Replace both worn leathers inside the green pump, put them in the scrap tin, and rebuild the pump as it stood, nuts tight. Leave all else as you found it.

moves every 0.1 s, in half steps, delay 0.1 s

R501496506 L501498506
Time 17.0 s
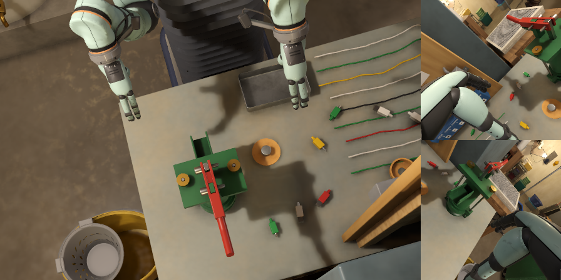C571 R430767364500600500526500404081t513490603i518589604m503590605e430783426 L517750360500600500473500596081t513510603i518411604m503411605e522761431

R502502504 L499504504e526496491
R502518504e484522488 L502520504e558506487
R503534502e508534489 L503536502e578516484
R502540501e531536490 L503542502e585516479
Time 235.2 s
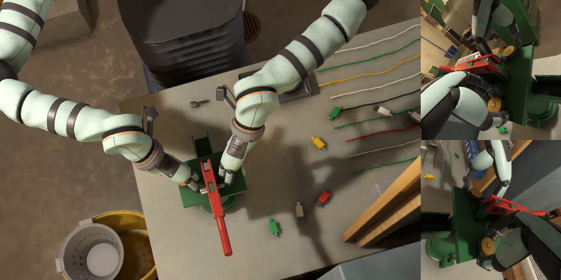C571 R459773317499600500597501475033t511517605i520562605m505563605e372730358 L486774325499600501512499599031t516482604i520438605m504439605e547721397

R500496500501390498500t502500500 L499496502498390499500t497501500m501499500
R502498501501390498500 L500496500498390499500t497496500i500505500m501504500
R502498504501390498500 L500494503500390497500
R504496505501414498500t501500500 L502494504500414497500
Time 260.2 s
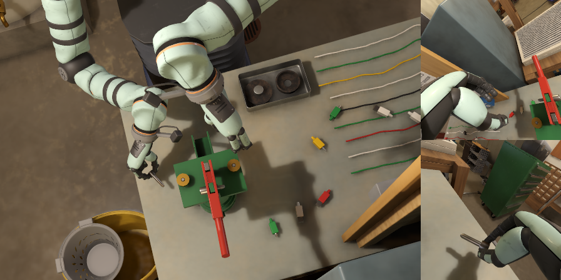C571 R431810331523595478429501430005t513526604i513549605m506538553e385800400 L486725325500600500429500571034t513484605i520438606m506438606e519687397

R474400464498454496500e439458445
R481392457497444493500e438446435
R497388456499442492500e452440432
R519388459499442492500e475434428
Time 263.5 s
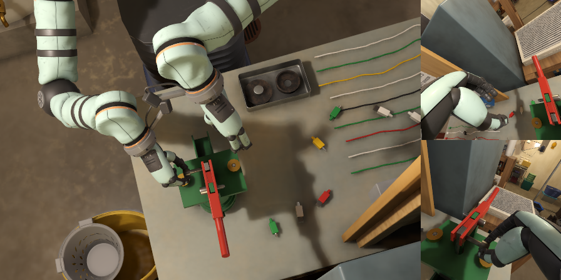C571 R462763318544589510520501402005t513526604i513549605m506538553e388771367 L486725325500600500429500571034t513484605i520437606m506438606e519687398

R509496504
R517496507
R521496508
R523496509
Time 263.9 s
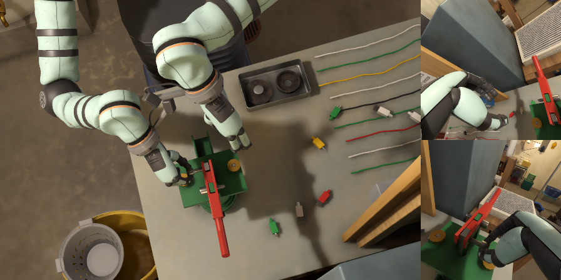C571 R465763318543590510520501402005t513526604i513549605m506538553e390770366 L486725325500600500429500571034t513484605i520437606m506438606e519687398

R523496509
R520496507
R511496505e515504503
hold
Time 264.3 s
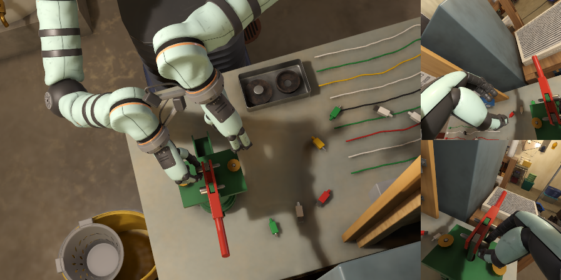C571 R468763319544589510520501402005t513526604i513549605m506538553e393770366 L486725325500600500429500571034t513484605i520437606m506438606e519687398

hold
hold
Rt501507498i501493498
Rt501500500i500499500
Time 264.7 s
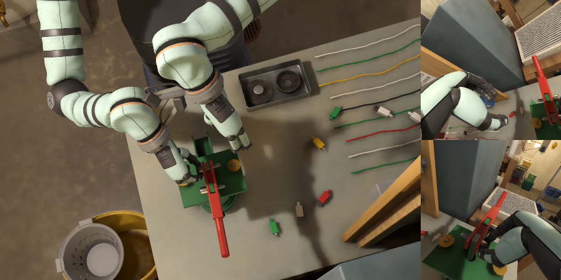C571 R468763319544589510520501402005t513526604i513549605m506538553e394770366 L486725325500600500429500571034t513484605i520438606m506438606e519687398

Rt500499500i500501500
Rt500498500i500501500
Rt500498500i500502500
Rt500497500i500503500
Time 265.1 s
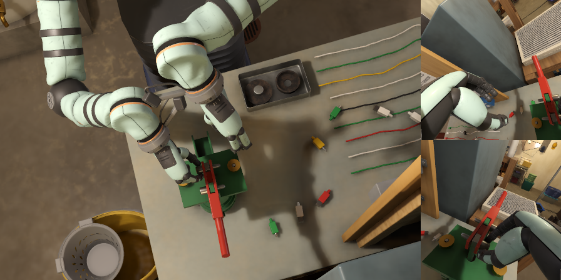C571 R468763319544589510520501402008t513524604i513551606m506538553e394770366 L486725325500600500429500571034t513484605i520438606m506438606e519687398

Rt500496500i500504500
Rt500498500i500505500m500499502
R500496503m500500504
Rm500500505
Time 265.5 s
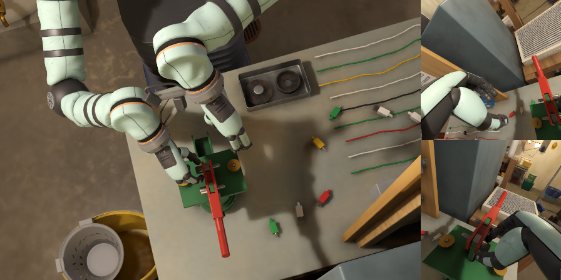C571 R468763319544589510520501402013t513521604i513556606m506537554e394770366 L486725325500600500429500571034t513484605i520437606m506438606e520687398

R499484502m500500505 L508496513t500504500i500496500m500495500
R494464501m500501504 L521494532t500510500i500490500m500490500
R484452506t500495500i500505499m500500502 L539490556t500512500i500487500m500487500
R467452516t500490500i500511499m500500502 L555486578
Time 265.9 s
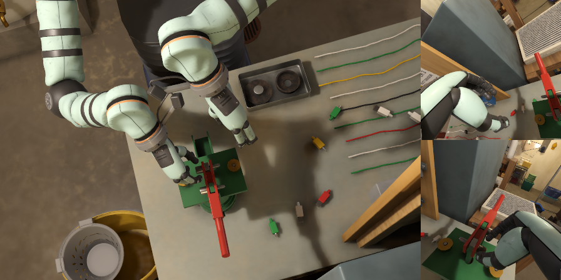C571 R466757319544589510520501402015t513521604i513558606m506538559e393767364 L490725331500600499429500571050t513492605i520429606m506429606e527683402

R443464529t500484501i500516500 L563484591
R415482541t500485500i500515500m499499503 L564484594
R401496547e415516523 L556488581
R398504548e414518532 L539490559
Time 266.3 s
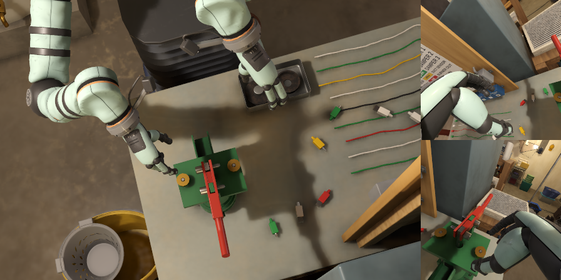C571 R450753327544589509520500402038t513505605i513574605m505536562e378767367 L504722349500600499429501571060t513497605i520424606m506424606e544678415

R412506541e422514531 L524492536
R435504530e441506525
R463500518
R487498508 L502498501
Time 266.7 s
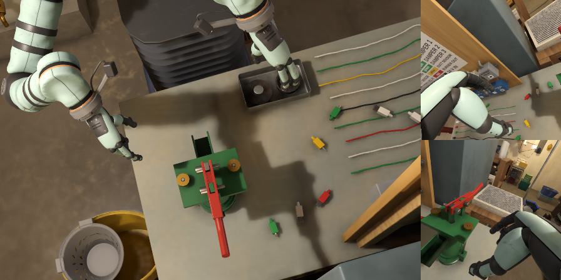C571 R436754334544589509520500402041t513503604i513576605m505536563e365769372 L506721353500600500429500571060t513497605i520424606m506424606e547678419

hold
R500498503
hold
hold
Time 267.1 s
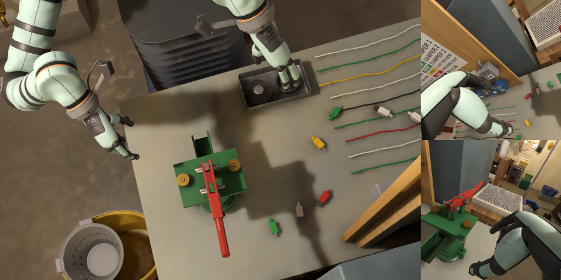C571 R435754334544589510520501402041t513503604i513576605m505536563e365769372 L507721353500600500429500571060t513497605i520424606m506424606e547677419

hold
L500498503
R500496503
hold
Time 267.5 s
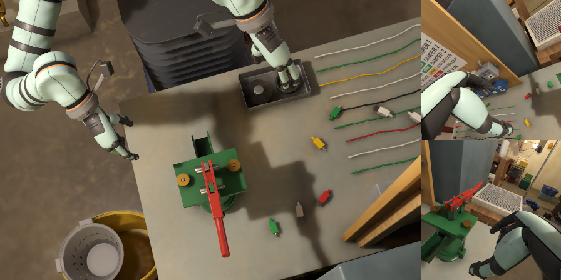C571 R435754334544589510520501402041t513503604i513576605m505536563e364769372 L507722353500600500429500571060t513497605i520424606m506424606e547677419

hold
hold
hold
hold
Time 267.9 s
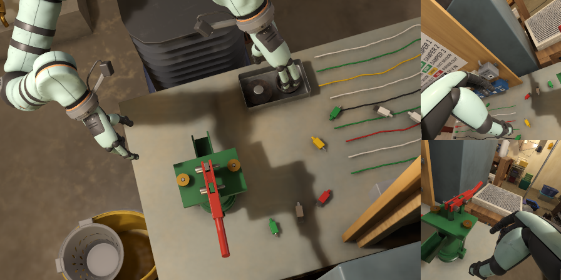C571 R435754334544589510520501402041t513503604i513576605m505536563e364769372 L507722353500600500429500571060t513497605i520424606m506424606e547677419

done
